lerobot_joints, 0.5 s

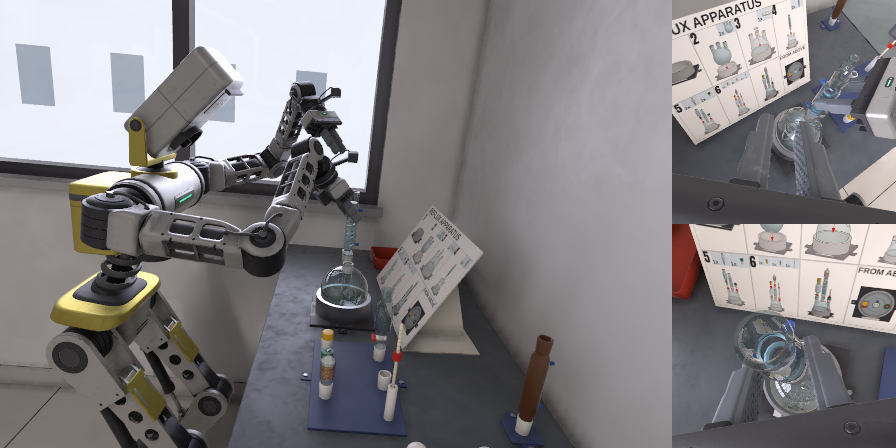R joints 83 3 -55 91 -131 97 42, 513 80 281, 57 31 -76, 48 -88 0, 33. L joints 93 54 -37 101 -86 97 12, 459 228 428, 58 -46 -67, -62 -79 0, 18. Torso joints 332. Base. Camera 499 -1000 579, -2 96 -29, 99 5 9
{"right_j1.pos": 82.7, "right_j2.pos": 2.6, "right_j3.pos": -55.0, "right_j4.pos": 90.8, "right_j5.pos": -130.7, "right_j6.pos": 96.9, "right_j7.pos": 42.4, "right_grip.pos": 30, "left_j1.pos": 93.5, "left_j2.pos": 53.7, "left_j3.pos": -36.9, "left_j4.pos": 101.3, "left_j5.pos": -85.7, "left_j6.pos": 97.3, "left_j7.pos": 12.2, "left_grip.pos": 17, "t1.pos": 332.0, "forward.pos": 0.0, "left.pos": 0.0, "turn_left.pos": 0.0}

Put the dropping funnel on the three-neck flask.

{"right_j1.pos": 84.1, "right_j2.pos": 3.2, "right_j3.pos": -53.7, "right_j4.pos": 93.1, "right_j5.pos": -129.0, "right_j6.pos": 99.7, "right_j7.pos": 43.5, "right_grip.pos": 42, "left_j1.pos": 93.5, "left_j2.pos": 53.7, "left_j3.pos": -36.9, "left_j4.pos": 101.3, "left_j5.pos": -85.7, "left_j6.pos": 97.3, "left_j7.pos": 12.2, "left_grip.pos": 17, "t1.pos": 332.0, "forward.pos": 0.2, "left.pos": 0.0, "turn_left.pos": 0.0}
